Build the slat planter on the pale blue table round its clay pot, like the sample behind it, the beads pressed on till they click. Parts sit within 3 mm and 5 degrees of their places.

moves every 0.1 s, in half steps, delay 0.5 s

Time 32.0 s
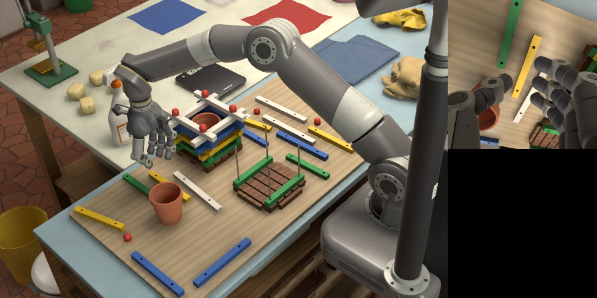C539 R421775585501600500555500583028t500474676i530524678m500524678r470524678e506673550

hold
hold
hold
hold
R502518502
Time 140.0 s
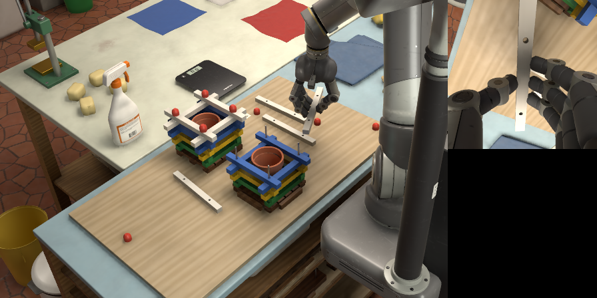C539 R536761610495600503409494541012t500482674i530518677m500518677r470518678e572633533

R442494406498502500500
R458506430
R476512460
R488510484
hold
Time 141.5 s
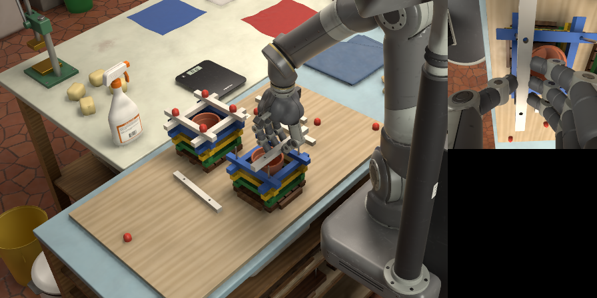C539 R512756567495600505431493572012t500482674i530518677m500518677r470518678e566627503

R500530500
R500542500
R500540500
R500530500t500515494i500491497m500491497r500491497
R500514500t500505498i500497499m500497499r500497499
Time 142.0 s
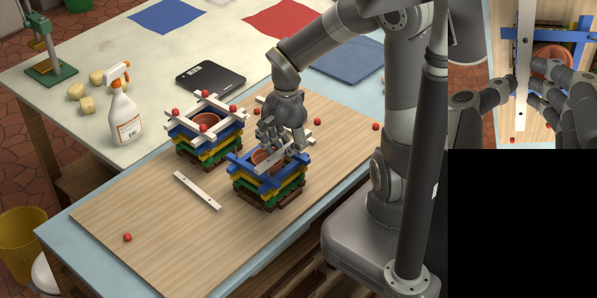C539 R514758566495600505431493572012t500482674i530517677m500517677r470517677e566627503

Rt500499500i500501500m500501500r500501500
Rt500498500i500502500m500502500r500502500
Rt500497500i500503500m500503500r500503500
hold
hold
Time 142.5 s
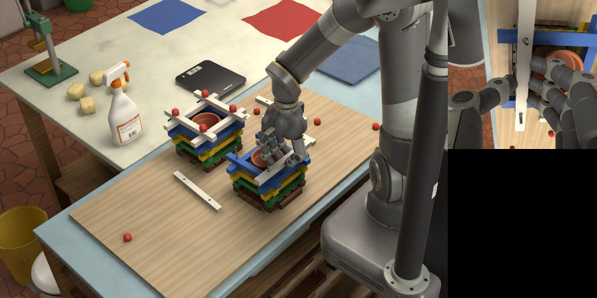C539 R514768566495600505431493572013t500482675i530518677m500517677r470517678e565628513

Rt500498500i500501500m500502500r500502500
Ri500501500
Rt500498500i500502500
Rt500498500r500501500
Rt500498501
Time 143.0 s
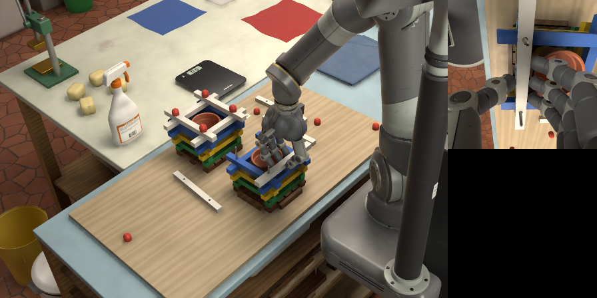C539 R514768566495600505431493572020t500478675i530521678m500521678r470521678e565628513

Rt500499501
R500498500
R500484500
R500466502500502498500t500498500i500502500m500502500r500502500
R502446518500514498500
R502436540498526500500
R504450574498536500500
R506472604498544498500
R506494616496546498500e506518602
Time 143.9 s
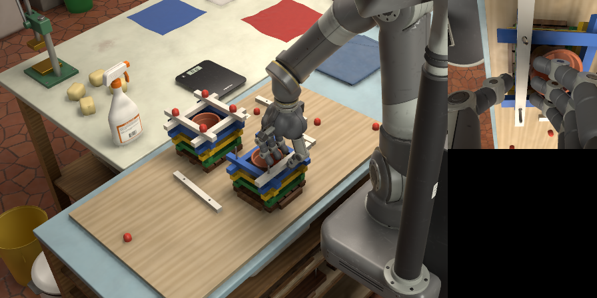C539 R514764566496600505431493572025t500475676i530523678m500523678r470523678e566628509

R508506616498546500500
R508514616500546500500
R506522614500544500500
R504528614500544500500
R506530614500546500500
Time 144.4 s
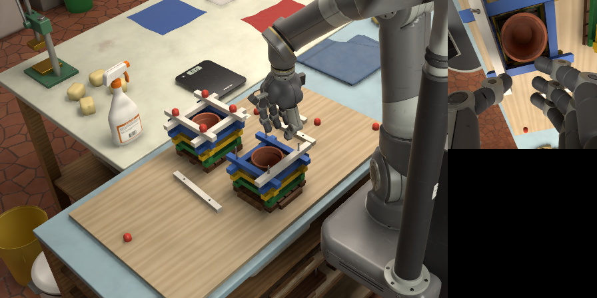C539 R514753585498600505457495590028t500473676i530525678m500524678r470525678e566628514

R506534610500546500500
R506540610500544500500
R504546608500544500500
R504550606502546500500
R504554604502546502500e482576576
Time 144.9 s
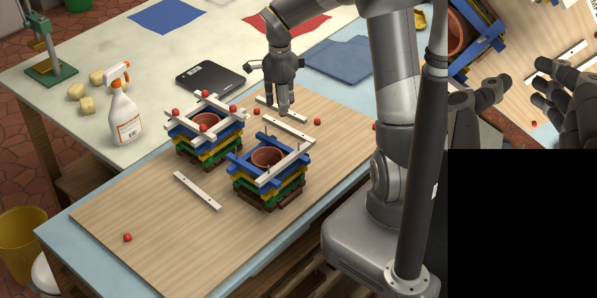C539 R516759620500600502504498600028t500473676i530525678m500524678r470525678e564640548

R504560598502544502500e484584572
R506570588502542502500e482586564
R502572572502538502500
R500560544502524502500
R498542520502510500500
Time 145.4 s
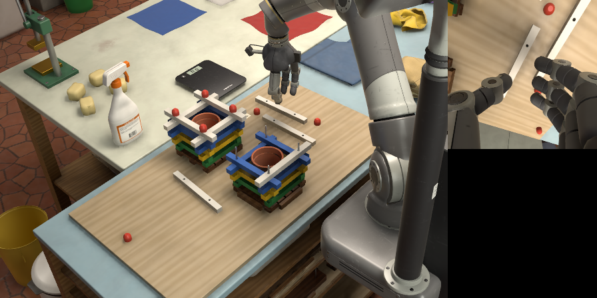C539 R518772650501600500547500588028t500473676i530525678m500524678r470525678e558660571

R498520506
hold
hold
hold
R498518500
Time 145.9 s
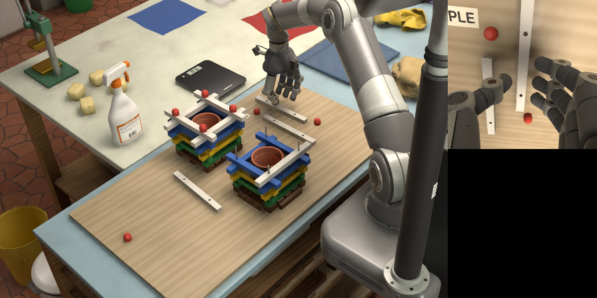C539 R519789667500600499570501571028t500473676i530525678m500524678r470525678e554680584

R498534500
R500538500
R500530500
R500518500
R500506500
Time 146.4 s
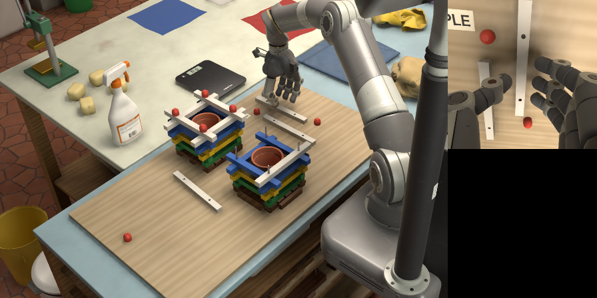C539 R519791667500600500570500571028t500473676i530525678m500524678r470525678e554680584

hold
hold
Rt500504500i500497500m500496500r500496500
Rt500511500i500489500m500489500r500489500
hold
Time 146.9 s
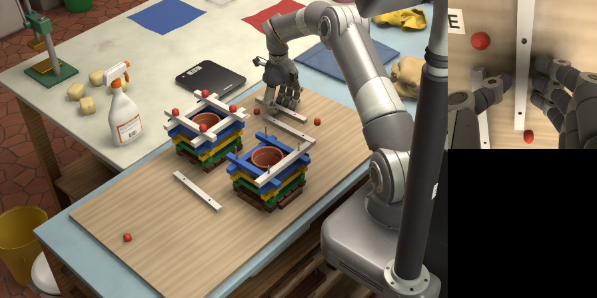C539 R518798667500600500570500571028t500473676i530525678m500524678r470525678e553684586

Rt500506498i500498499m500497499r500497499
Rt500514494i500496498m500495497r500495497
Rt500522489i500491496m500490495r500490495
Rt500522490i500489496m500488496r500489496
Ri500488496m500487496r500488496
hold
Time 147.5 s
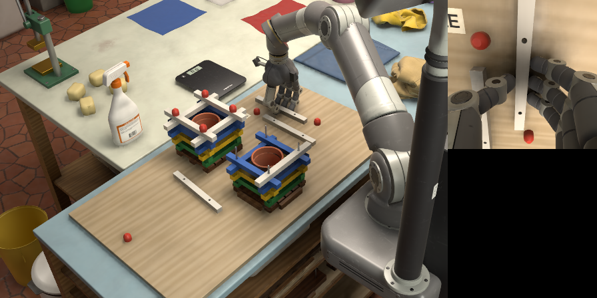C539 R518797667500600500570500571015t500479677i530517678m500517678r470517678e553684586

Rm500487495
hold
R500496500
R500482500
R500462498500496500500
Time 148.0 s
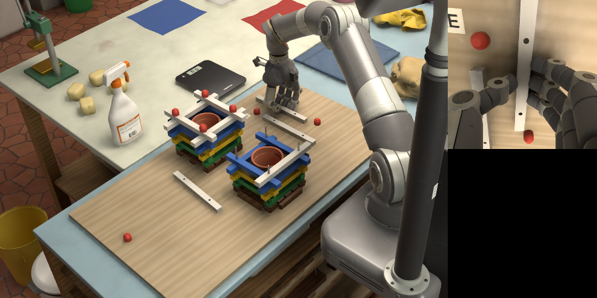C539 R519798667500600500570500571012t500482675i530518677m500517678r470517677e553684586

R498432492502482500500
R494408484502466500500
R486396464500456498500e516432462
R480400446500452498500
R474412430502450498500
R468422418502448498500
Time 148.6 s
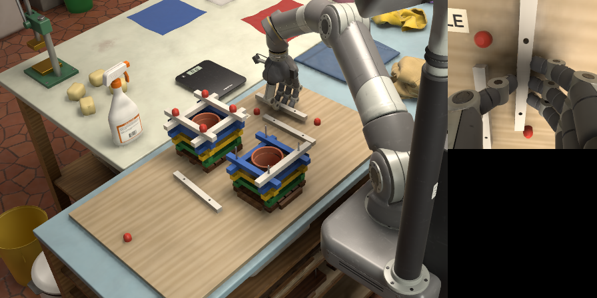C539 R518792666500600500568500573012t500482675i530518677m500517678r470517677e554678583

R464434410500448498500
R464442404500450500500
R462452400500450500500
R462458396500448500500
R458468394500448500500e514458436
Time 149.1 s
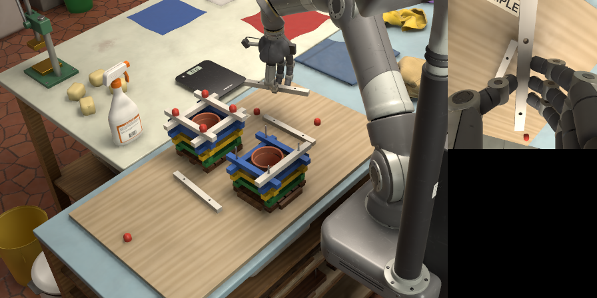C539 R513765653501600504530496595012t500482675i530518677m500517678r470517677e558657568

R460476394500450500500
R460484392500450500500
R458492392500450502500
R460510398502450502500
R466524408500456502500
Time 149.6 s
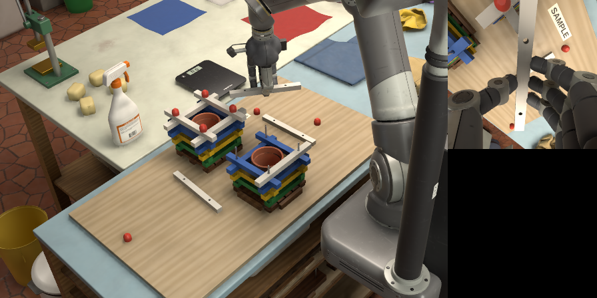C539 R503751625499600506480494598012t500482675i530518677m500517678r470517677e561641549

R478532440498472500500
R490532474498488500500
R496520494
hold
hold
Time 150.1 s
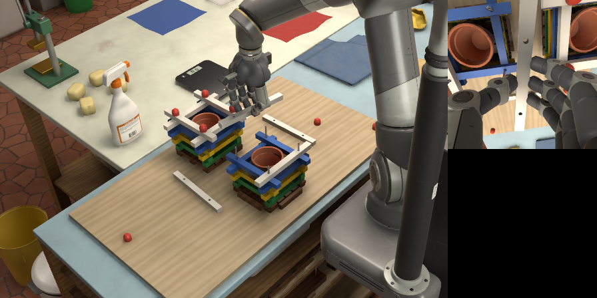C539 R493750596495600507437491577012t500482675i530518677m500517678r470517677e562634534

hold
R506502496
R512502490498500498500
R512502488
R508506490498500498500
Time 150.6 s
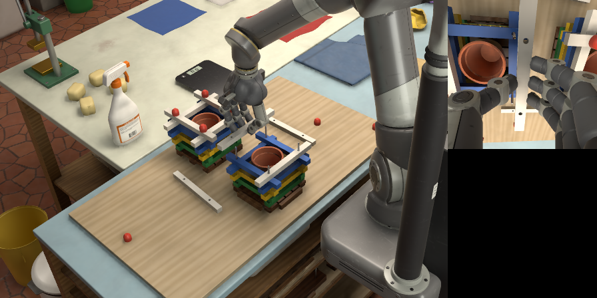C539 R490755590494600506430492571012t500482675i530518677m500517678r470517677e561634535

R504508496
R502510500
R500512500
R500516498
R500530500t500520491i500487495m500486494
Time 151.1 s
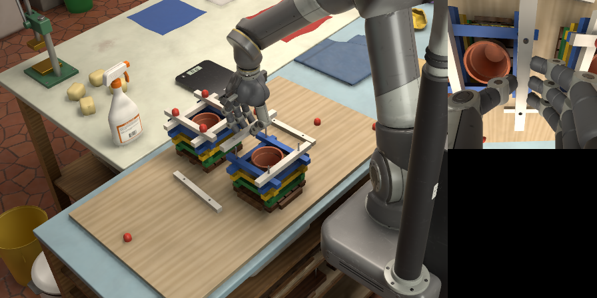C539 R492756588495600505430493571012t500482675i530518677m500517678r470517677e562634534

R500542500
R500538500e496512528
R500528500t500515494i500491497m500490496r500491497
R502514500t500505498i500497499m500497499r500497499
Rt500499500i500501500m500501500r500501500
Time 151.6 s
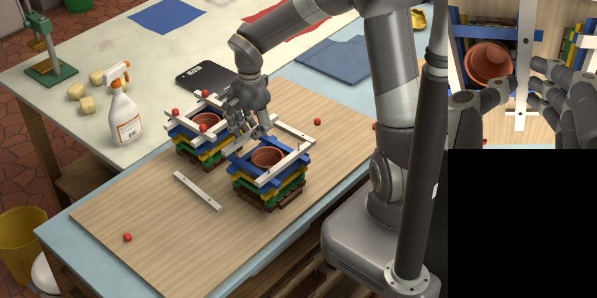C539 R493759587496600504430494571012t500482675i530518677m500517678r470517677e561635535

Rt500498500i500502500m500502500r500502500
Rt500497500i500503500m500503500r500503500
hold
Rr500502500
Rt500498500i500501500m500502500r500502500
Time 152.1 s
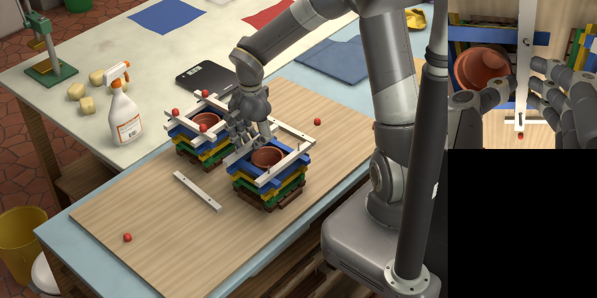C539 R493768587496600504430494571014t500481675i530518677m500518678r470517678e560637541

Ri500501500r500502500
Rt500498500i500502500
Rm500501500
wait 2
R500482500
R500462502500498500500t500498500i500502500m500502500r500502500
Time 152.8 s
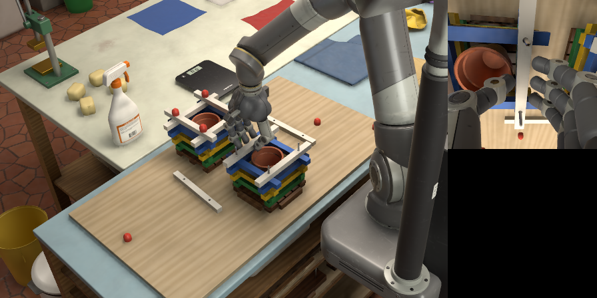C539 R493767587496600504430494571023t500476675i530523678m500522678r470522678e560637541

R508442512500480498500
R518434528498462498500
R532452554498450498500
R544480576498444498500
R550508586498442498500
R550526586498442498500e530536570
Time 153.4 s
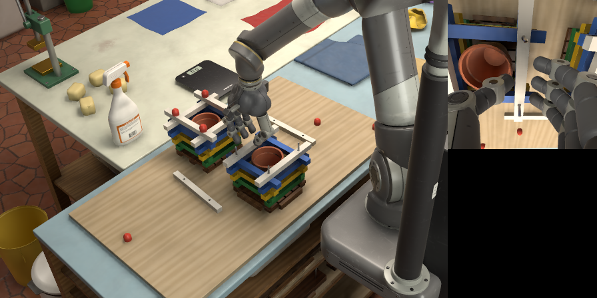C539 R493760589496600504425494566026t500474675i530524678m500524678r470524678e562635537

R548536582500442496500e530542572
R546544580502442498500
R544552576502442498500
R542558572502442498500
R538564568502442498500
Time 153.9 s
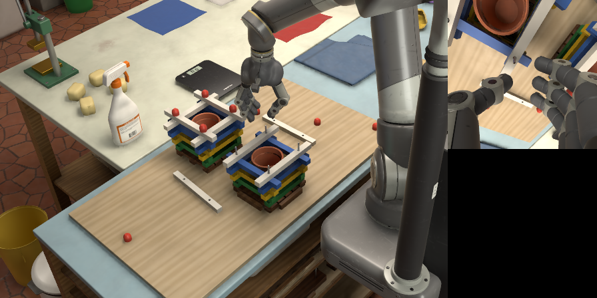C539 R505756608496600500402496519028t500474675i530525678m500524678r470524678e569640547

R536570562502442498500
R532576552502444498500
R524576540504450498500
R512560524504466498500
R504542508502482500500
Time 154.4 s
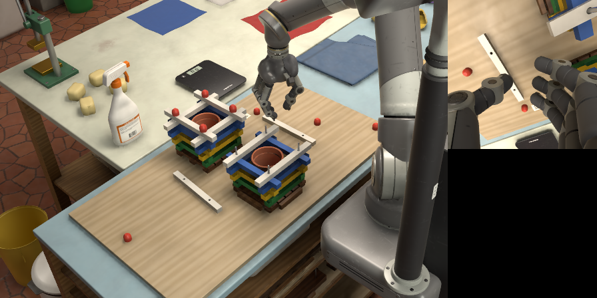C539 R517771629498600499407498464028t500474675i530525678m500524678r470524678e576654566

R500520502
hold
R500498500
hold
R500502500
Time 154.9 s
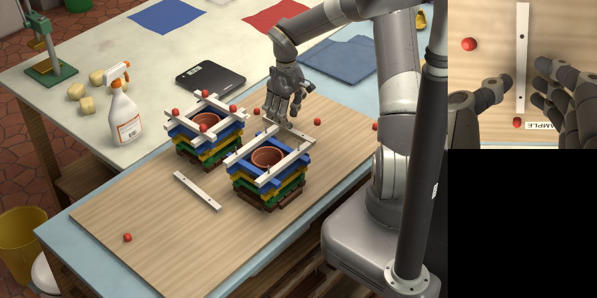C539 R522789639500600499428499431028t500474675i530525678m500524678r470524678e578666577

R500518500
R500532498
R500536498
R500530500
R500518500e502512508
Re504506504
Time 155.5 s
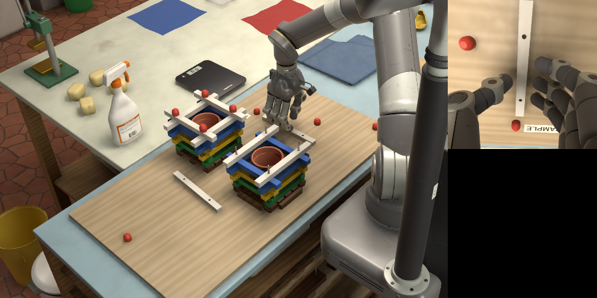C539 R522790639500600500428500431028t500474675i530525678m500524678r470524678e578667578

hold
hold
Rt500503500i500497500m500496500r500496500
R500500500t500511500i500489500m500489500r500489500
Rt500507500i500493500m500493500r500493500
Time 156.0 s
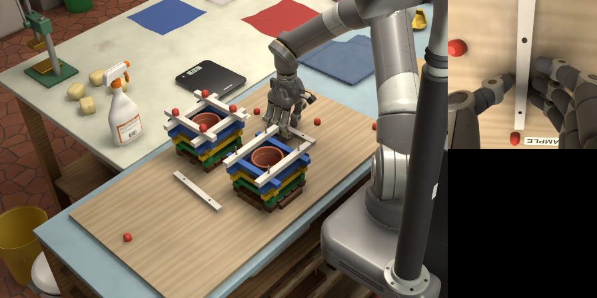C539 R522798639500600500428500431028t500474675i530525678m500524678r470524678e578671581

Rt500505498i500498499m500497499r500497499
Rt500512495i500496498m500495497r500495497
Rt500521490i500490496m500490495r500490495
Rt500521491i500489496m500489496r500489496
Ri500488496m500488496r500489496
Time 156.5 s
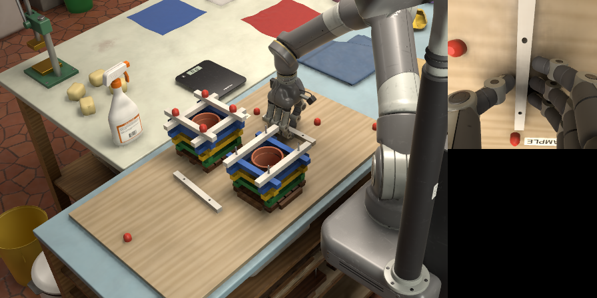C539 R522797639500600500428500431015t500479676i530518678m500518678r470518678e578671581

hold
hold
R500484500
R500466498
R498438492
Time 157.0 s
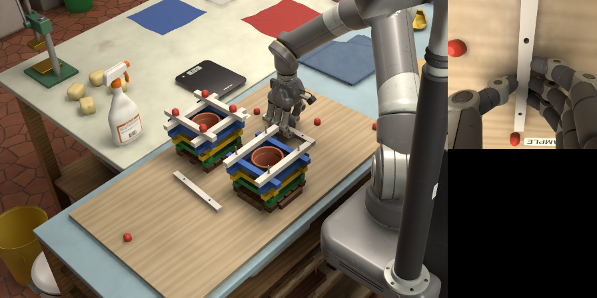C539 R522798639500600500428500431012t500482674i530518677m500518677r470517677e578671581

R496416482
R492408460498500502500
R488412442e514440446
R486420428496498502500
R482430418
R480438410
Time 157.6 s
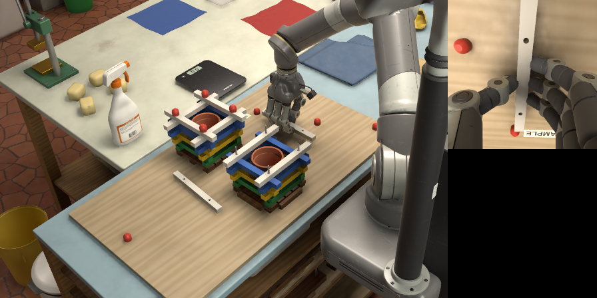C539 R522787638500600500428500431012t500482674i530518677m500518677r470517677e578663575

R480446406496500502500
R480452404
R480460402496498502500
R480470402
R482482408
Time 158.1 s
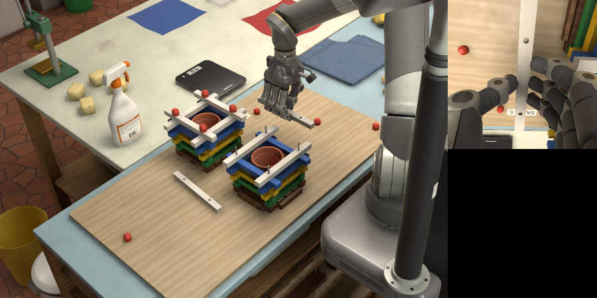C539 R518765619498600499429498430012t500482674i530518677m500518677r470517677e581646557

R486498436
R492512464
R496512486496500502500e508504508
hold
hold
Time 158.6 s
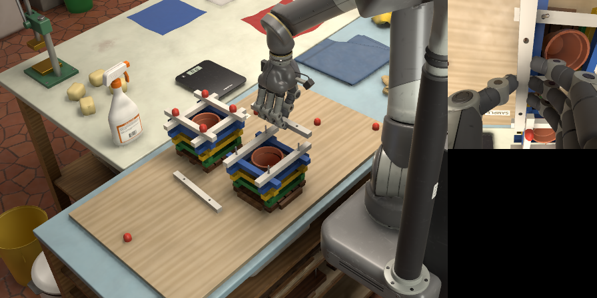C539 R513754592496600498429496429012t500482674i530518677m500518677r470517677e578634534

hold
R506500506
R512502512
R512504512
R508506508502500498500
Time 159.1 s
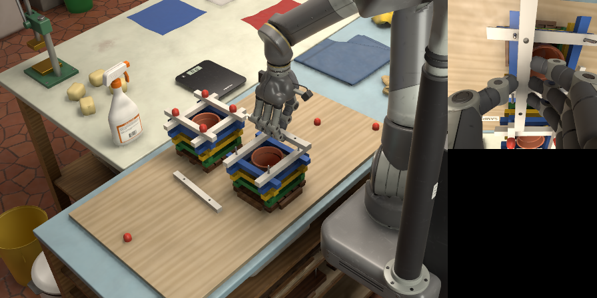C539 R512755585496600496429494430012t500482674i530518677m500518677r470517677e578633533

R504508504
R502510502
R502514500
R500520500
R500526500
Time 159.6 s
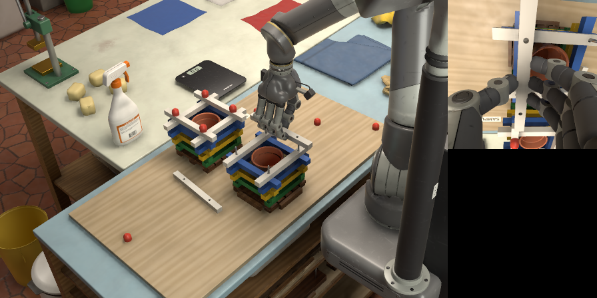C539 R514756587496600496429494430012t500482674i530518677m500518677r470517677e579634535

R500530500t500514494i500491497m500491497r500492497
R500520500t500505498i500497499m500497499r500497499
Rt500499500i500501500m500501500r500501500
Rt500498500i500502500m500502500r500502500
Rt500498500i500503500m500502500r500503500
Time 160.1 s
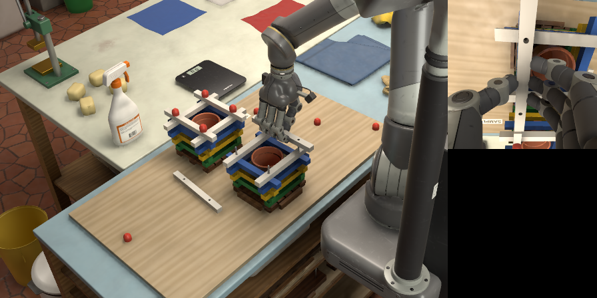C539 R514760588497600497429495430012t500482674i530518677m500518677r470517677e579635538

hold
Ri500501500m500501500r500501500
Rt500499500m500501500r500501500
Rt500498500i500501500m500502500r500501500
Rt500497501r500502500
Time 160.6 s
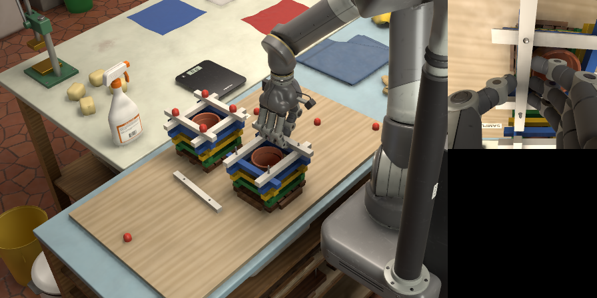C539 R514764588497600497429495429016t500480675i530520678m500519678r470519677e578636540

Rt500497501
R500498500r500501501
R500484500
R498468498t500497500i500502500m500502500r500502500
R484456494500502500500r500502500
R466452492
R434464486500502498500
R406482480500504498500
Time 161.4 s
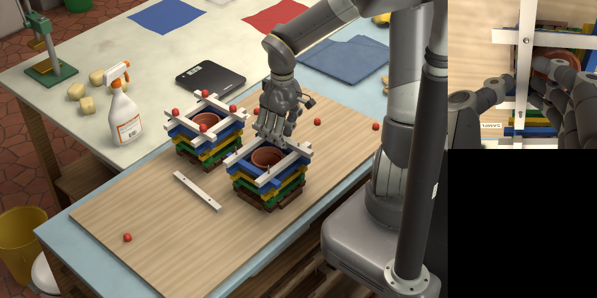C539 R514763588497600497429495429023t500476675i530522678m500522678r470523678e578635539

R392500478502504498500
R392514476502504498500
R396526476502504500500
R398536478502504500500
R402548478502504500500e432546556
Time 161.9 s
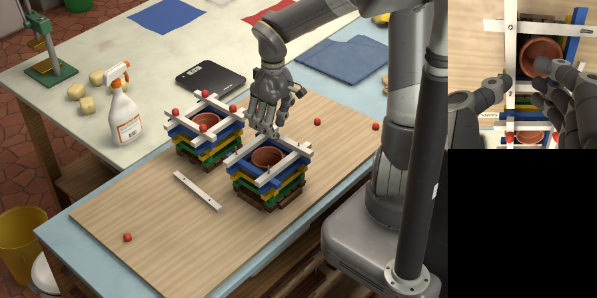C539 R503752585497600497428496431028t500473675i530524678m500524678r470524678e573635538

R408560480502504500500
R420572484502504500500
R432582484502504502500
R450588488502504502500
R468588494
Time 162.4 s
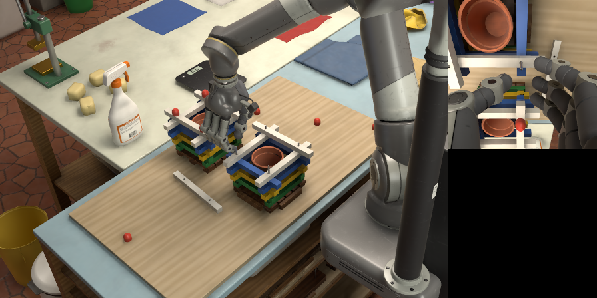C539 R473759578499600499425499434028t500473675i530524678m500524678r470524678e555645553

R484570498
R494544502
R500518502
hold
hold
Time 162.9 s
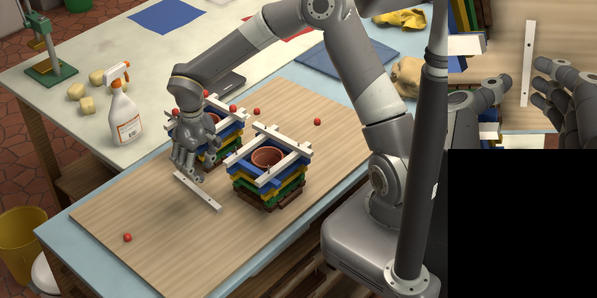C539 R455781573501600500423501437028t500473675i530524678m500524678r470524678e535660562

hold
R500518500
R500534500500502500500
R500536500
R500528500
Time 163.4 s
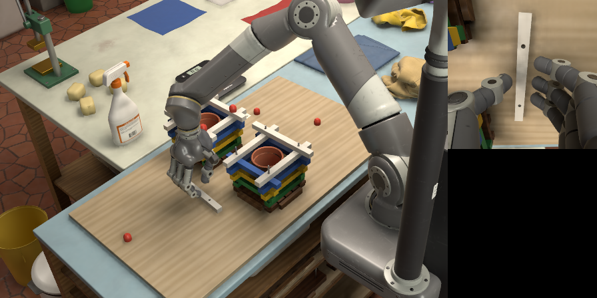C539 R453789573500600500423500437028t500473675i530524678m500524678r470524678e533663564

R502518500
hold
R500502500
hold
Rt500507500i500493500m500493500r500492500
